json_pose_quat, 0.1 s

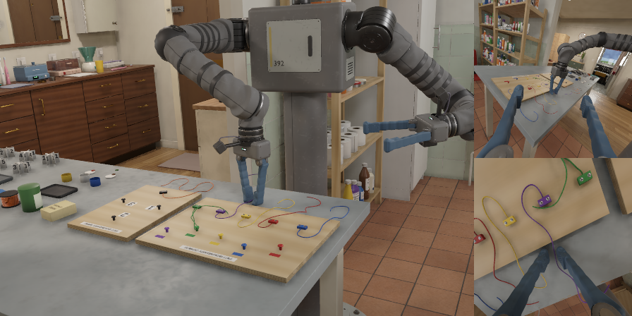R 513 28 20, 2 -1 -100, -40 -92 0, 17. L 375 317 172, 53 -84 -7, -84 -54 9, 124. Camera 1582 539 487, -85 -44 -29, -44 89 -6
{"right": {"position": [0.513, 0.028, 0.020], "rotation": [0.001, 0.979, -0.204, 0.009], "gripper": 0.017}, "left": {"position": [0.375, 0.317, 0.172], "rotation": [0.354, 0.656, -0.324, 0.583], "gripper": 0.124}}

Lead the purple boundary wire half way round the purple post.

{"right": {"position": [0.509, 0.031, 0.021], "rotation": [0.011, 0.969, -0.245, 0.037]}}
